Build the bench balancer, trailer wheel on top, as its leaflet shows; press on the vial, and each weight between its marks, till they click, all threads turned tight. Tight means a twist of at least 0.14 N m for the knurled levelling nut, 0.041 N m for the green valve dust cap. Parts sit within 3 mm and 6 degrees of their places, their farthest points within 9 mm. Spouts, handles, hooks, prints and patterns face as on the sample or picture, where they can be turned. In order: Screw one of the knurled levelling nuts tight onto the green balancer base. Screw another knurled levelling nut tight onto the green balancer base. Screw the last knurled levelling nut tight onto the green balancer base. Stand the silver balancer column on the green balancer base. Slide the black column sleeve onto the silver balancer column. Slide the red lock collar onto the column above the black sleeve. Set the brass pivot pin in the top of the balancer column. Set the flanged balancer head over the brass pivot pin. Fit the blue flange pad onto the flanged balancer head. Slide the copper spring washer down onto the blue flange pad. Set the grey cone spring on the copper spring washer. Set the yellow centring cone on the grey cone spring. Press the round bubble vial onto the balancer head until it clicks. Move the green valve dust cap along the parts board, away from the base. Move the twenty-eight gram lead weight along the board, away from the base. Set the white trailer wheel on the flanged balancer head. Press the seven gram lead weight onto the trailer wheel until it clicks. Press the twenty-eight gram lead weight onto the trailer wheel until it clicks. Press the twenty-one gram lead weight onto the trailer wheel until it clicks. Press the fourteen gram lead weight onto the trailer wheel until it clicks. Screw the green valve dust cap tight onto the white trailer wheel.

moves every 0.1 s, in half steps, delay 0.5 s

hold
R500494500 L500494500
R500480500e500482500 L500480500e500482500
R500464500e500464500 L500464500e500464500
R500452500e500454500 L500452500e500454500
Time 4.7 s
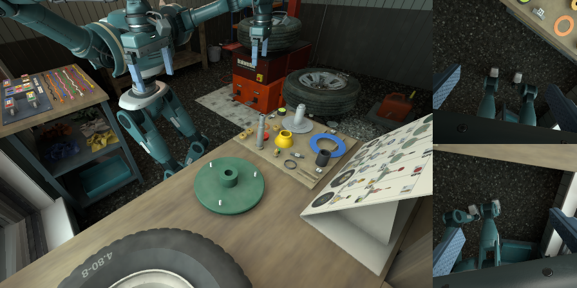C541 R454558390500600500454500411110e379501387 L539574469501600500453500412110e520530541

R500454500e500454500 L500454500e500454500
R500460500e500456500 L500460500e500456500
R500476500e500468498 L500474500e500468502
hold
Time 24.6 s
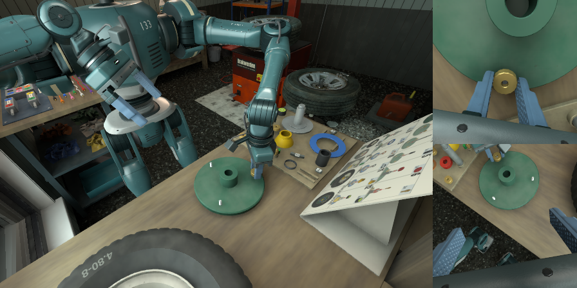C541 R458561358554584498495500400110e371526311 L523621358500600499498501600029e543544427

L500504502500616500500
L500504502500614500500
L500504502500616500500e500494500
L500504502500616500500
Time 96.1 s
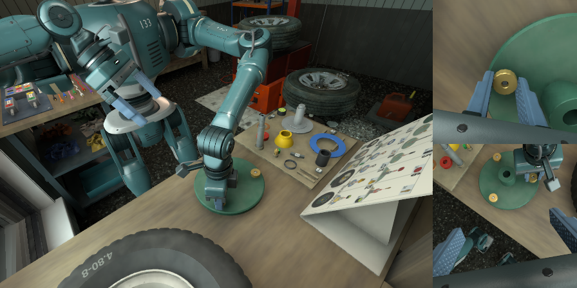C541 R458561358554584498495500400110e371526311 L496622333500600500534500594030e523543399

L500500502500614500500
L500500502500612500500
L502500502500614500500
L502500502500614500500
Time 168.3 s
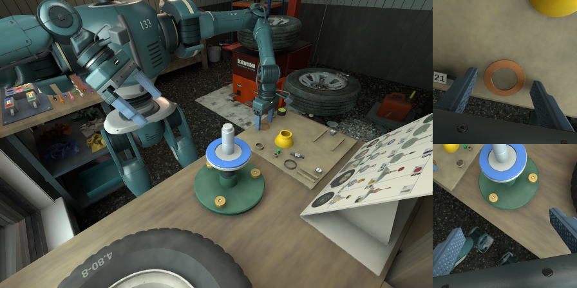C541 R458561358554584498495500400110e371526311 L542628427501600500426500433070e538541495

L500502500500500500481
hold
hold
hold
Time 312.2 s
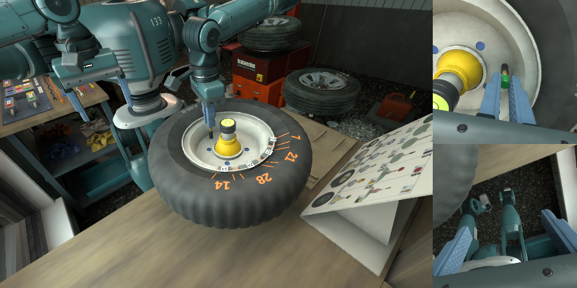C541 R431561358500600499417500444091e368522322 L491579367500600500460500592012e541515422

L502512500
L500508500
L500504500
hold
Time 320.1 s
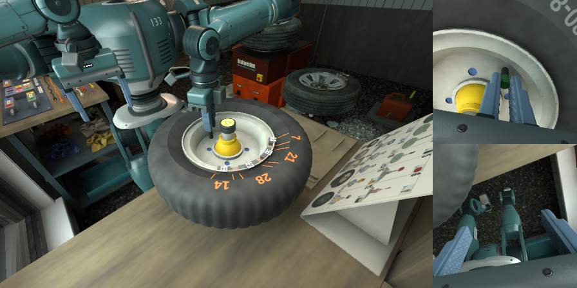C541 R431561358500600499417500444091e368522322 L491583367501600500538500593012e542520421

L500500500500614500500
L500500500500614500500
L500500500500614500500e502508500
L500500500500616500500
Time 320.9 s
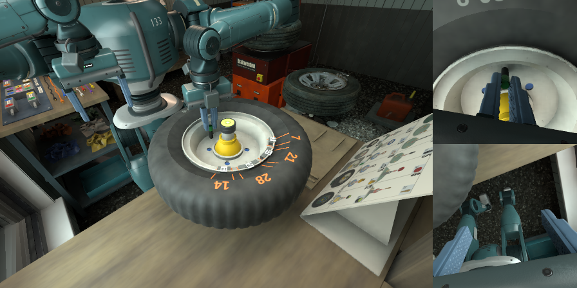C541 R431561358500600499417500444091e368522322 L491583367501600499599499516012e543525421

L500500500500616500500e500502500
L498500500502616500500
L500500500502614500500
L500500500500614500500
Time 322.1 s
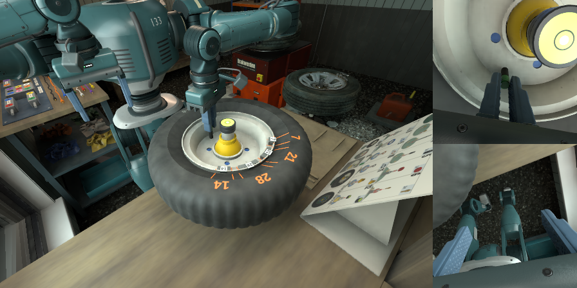C541 R431561358500600499417500444091e368522322 L491583367501600499441500419012e544530420

L500500500500608500500
L500500500500570500500
hold
hold
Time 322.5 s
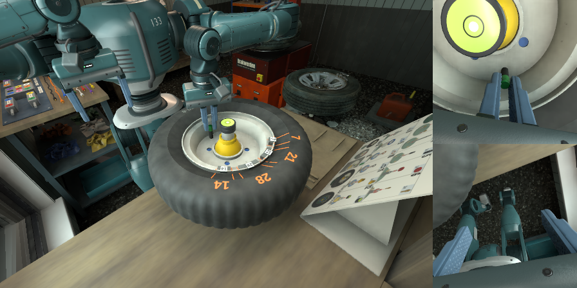C541 R431561358500600499417500444091e368522322 L491583367501600499400501498012e544532420

L500500500500500500500
hold
hold
L500500500500500500510
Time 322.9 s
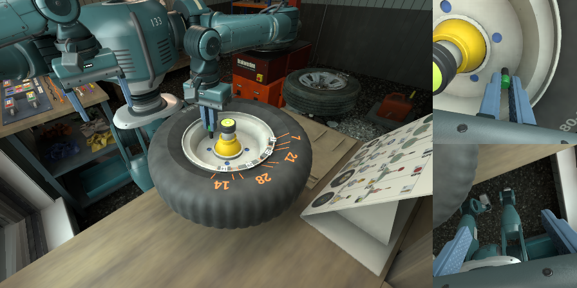C541 R431561358500600499417500444091e368522322 L491583367501600499417501556012e544534420

L500500500500500500508
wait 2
L500500500500492500500
L500500500500454500500e498490498
L500500500500414500500
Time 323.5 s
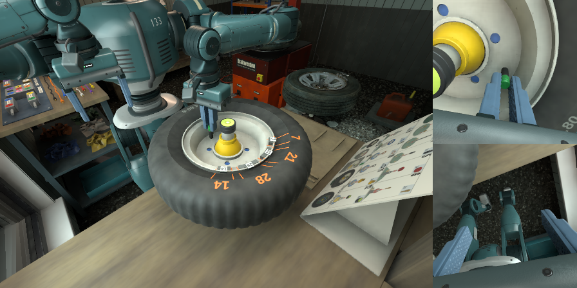C541 R431561358500600499417500444091e368522322 L491583367501600499417501556020e544534420

L500498500500390500500
L500500502500384500500
L500500500500384500500
L500500500500386500500e500488502
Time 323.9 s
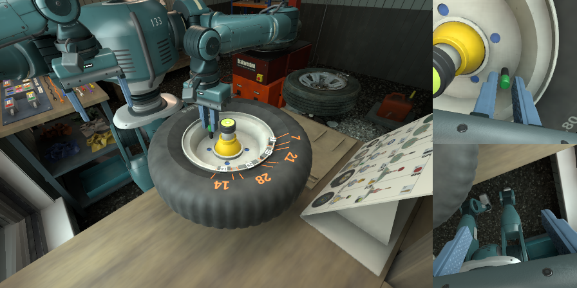C541 R431561358500600499417500444091e368522322 L491583367501600499415501552020e544533420

L500500500500386500500
L500500500500384500500
L500500500498384500500
L500500500498384500500
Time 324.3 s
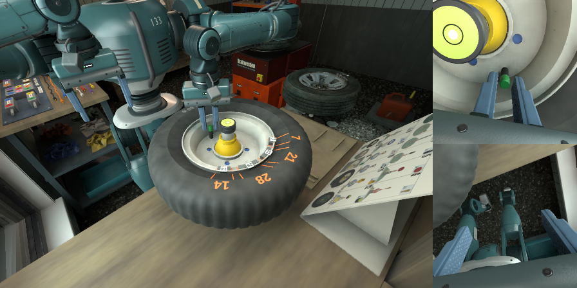C541 R431561358500600499417500444091e368522322 L491583367501600499403501478020e544532420

L500500500500384500500e498486500
L500500500500386502500
L500498500498386500500
L500500500498384500500
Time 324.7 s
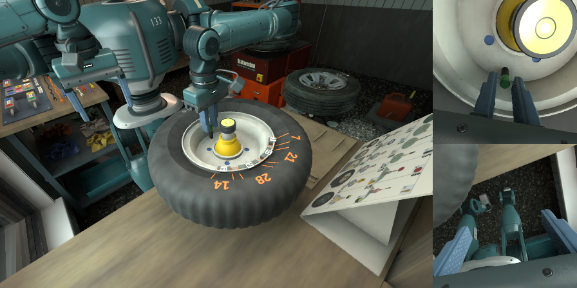C541 R431561358500600499417500444091e368522322 L491583367501600500450500413020e544530420

L500500500500384500500
L500500500500384502500e498484502
L500500500500384500500
L500500500500386500500
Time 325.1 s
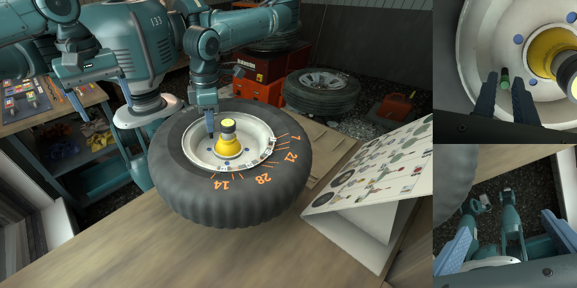C541 R431561358500600499417500444091e368522322 L491583367501600500520499402020e544528420

L498500500500386500500
L500500500500384500500
L500500500500386500500
L500500500498384500500
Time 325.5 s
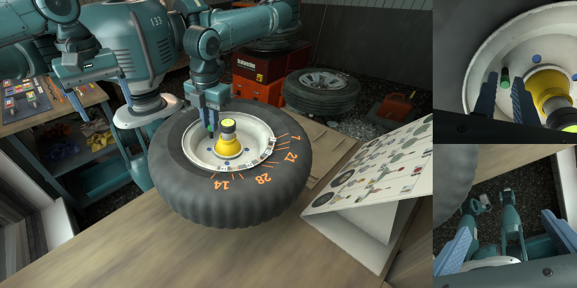C541 R431561358500600499417500444091e368522322 L491583367501600499591499458020e543525420

L500500500498384500500e496482503
L500500500500392500500
L500498500500432500500
L500500500500472500500
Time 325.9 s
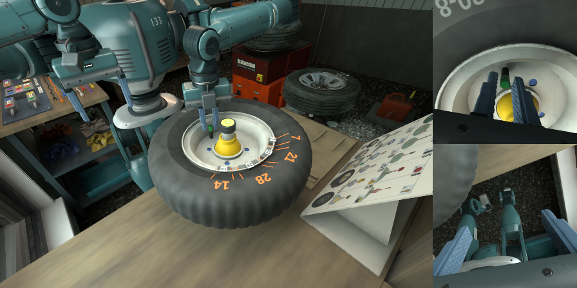C541 R431561358500600499417500444091e368522322 L491583367501600500596499528020e543524420

hold
hold
L500500500500502500489
hold
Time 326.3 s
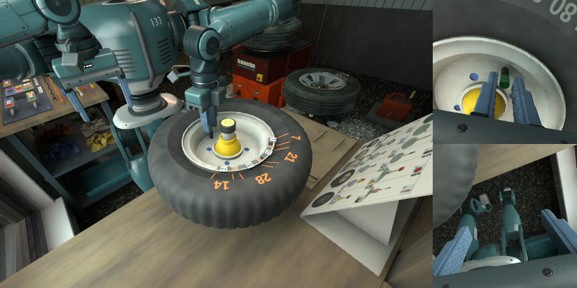C541 R431561358500600499417500444091e368522322 L491583367501600499546500589020e543521421

hold
hold
L500500500500508500500
L500500500500546500500
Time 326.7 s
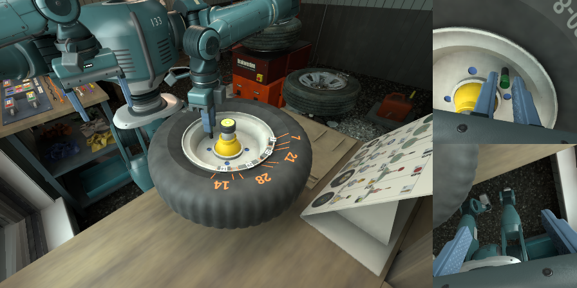C541 R431561358500600499417500444091e368522322 L491583367501600499535500594019e542520421

L500500500500586500500
L500500500502610500500
L500500500500614500500
L500500500500616500500
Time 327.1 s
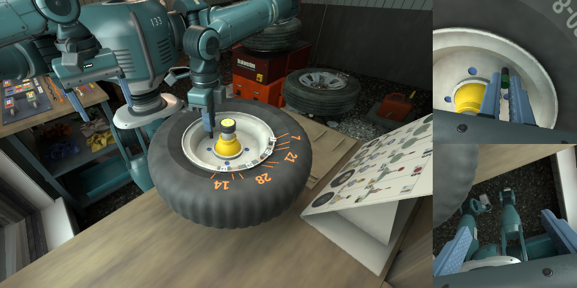C541 R431561358500600499417500444091e368522322 L491583367501600499536500593012e542520421

L500500500500616500500e500506498
L500500500500616500500
L500500500500616500500
L500500500500616500500
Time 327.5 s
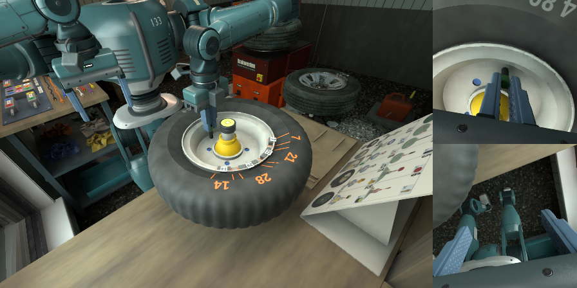C541 R431561358500600499417500444091e368522322 L491583367501600500583499556012e543523421

L500500500500616500500
L500500500500616498500
L500500500500614498500e500504498
L498500500500614500500
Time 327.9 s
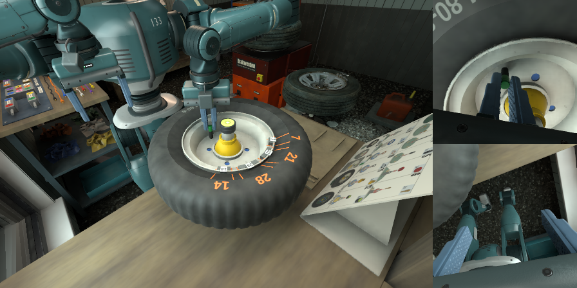C541 R431561358500600499417500444091e368522322 L491583367501600499599499487012e543525421

L498500500500616500500
L500500500500616500500
L500500500502616500500
L500500500502616500500
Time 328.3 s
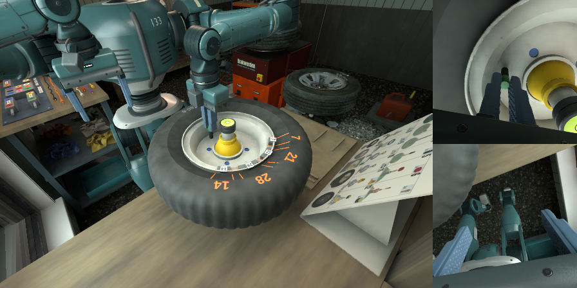C541 R431561358500600499417500444091e368522322 L491583367501600499548499413012e544528420

L498500500500616500500e500502500
L500500500500616500500
L500500500500616500500
L500500500500614500500
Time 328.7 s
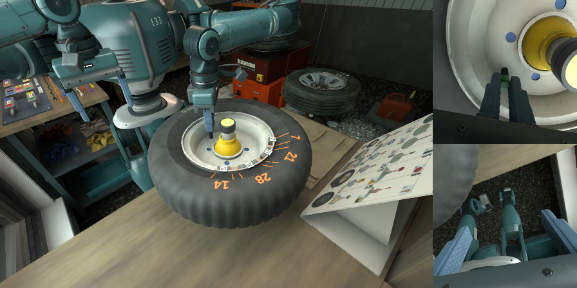C541 R431561358500600499417500444091e368522322 L491583367501600499469500405012e544530420

L500500500500614500500
L500500500500614500500
L500500500500608500500
L500500500500570498500
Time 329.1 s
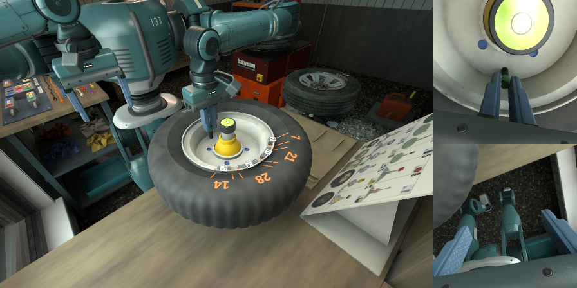C541 R431561358500600499417500444091e368522322 L491583367501600499409501459012e544531420

hold
L500500500500504500500
hold
hold
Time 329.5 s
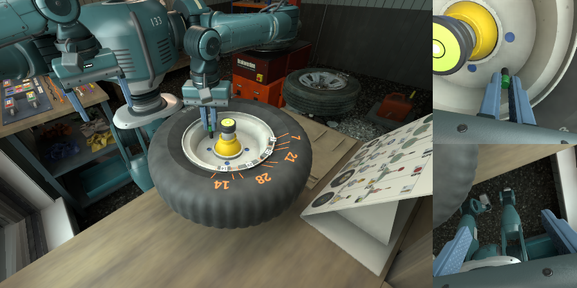C541 R431561358500600499417500444091e368522322 L491583367501600499404501529012e544533420

L500500500500500500509
hold
hold
hold
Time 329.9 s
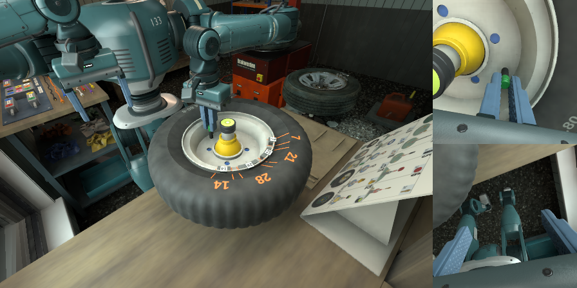C541 R431561358500600499417500444091e368522322 L491583367501600499418501557012e544534420

L500500500500492500500
L500500500500454500500e500488502
L500500500500412500500
L500500500500390500500
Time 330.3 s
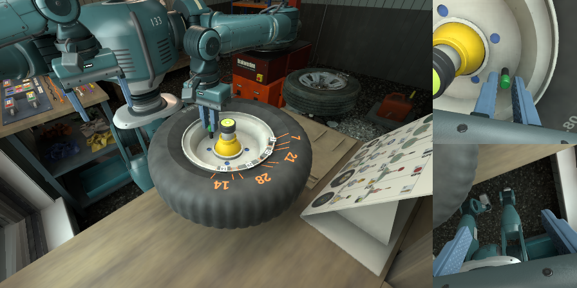C541 R431561358500600499417500444091e368522322 L491583367501600499418501557021e544534420

L500500500500386500500
L500500500500386500500
L498500500500386502500
L498500500500384502500
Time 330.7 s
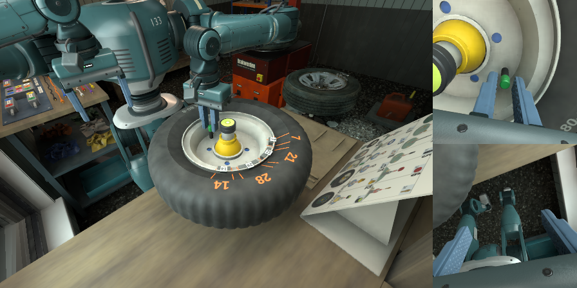C541 R431561358500600499417500444091e368522322 L491583367501600499412501547021e544533420

L500500500500384500500e500488502
L502500500500386500500
L500500500498386500500
L500500500500384500500
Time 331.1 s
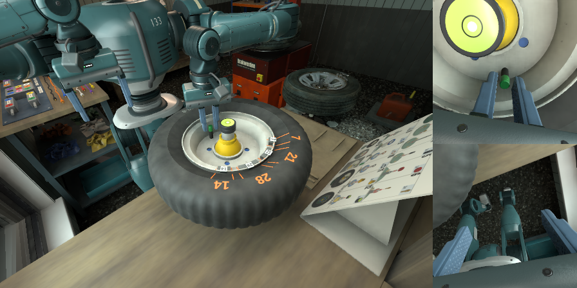C541 R431561358500600499417500444091e368522322 L491583367502600499405501469021e544531420

L500500500500384500500e498486500
L500500500500384500500
L500500500500386500500
L500500500500384500500
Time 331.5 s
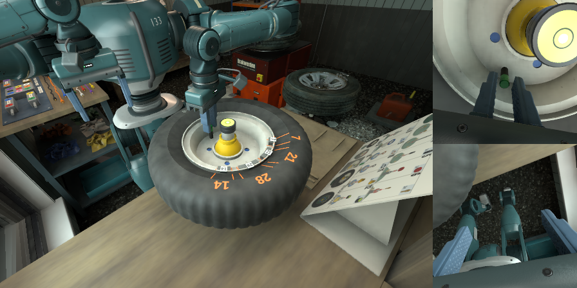C541 R431561358500600499417500444091e368522322 L491583367501600500467500406021e544530420

L500500500498384500500
L500500500498384500500
L500500500500386500500e498484502
L500500500500386500500
